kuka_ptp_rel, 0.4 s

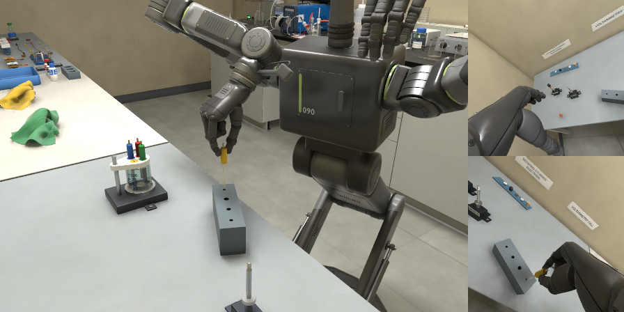R joints 131 24 -104 121 -96 90 -67, 422 -62 162, 0 0 -100, 94 -33 0, 0, tips 15 37 124, 16 60 125, 7 44 65, -10 41 58, -22 41 52. L joints 141 49 -80 97 98 -106 49, 416 238 408, 0 0 -100, -100 0 0, 96, tips 15 12 123, 21 -106 124, 4 -106 125, -13 -107 122, -28 -104 102. Torso joints 224. Base. Camera 1008 434 504, -71 -57 -42, -62 78 -1

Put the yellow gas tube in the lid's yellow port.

R: PTP_REL {A1 7.81, A2 0.93, A3 2.53, A4 -10.10, A5 9.98, A6 8.61, A7 -3.58}
R: SET_middle({middle_x 0.1, middle_y 1.1, middle_z -1.4})
R: SET_ring({ring_x 0.1, ring_y 0.9, ring_z -1.0})
R: SET_little({little_x -0.5, little_y 1.4, little_z -2.0})
L: PTP_REL {A1 -0.06, A2 -0.04, A3 -0.04, A4 -0.01, A5 -0.03, A6 0.06, A7 0.01}
